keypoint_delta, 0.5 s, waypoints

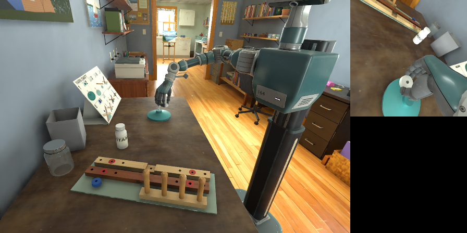R -46 423 995, 0 100 -1, -52 -1 -85, 30, tips 16 24 126, 21 69 126, 3 69 127, -12 82 122, -28 84 110. Base. Camera 1318, 1 46 89, 100 -3 0

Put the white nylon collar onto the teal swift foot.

R455491546496500487506501515t500520495i500491498m501492497r500500500l500500500 B500500500
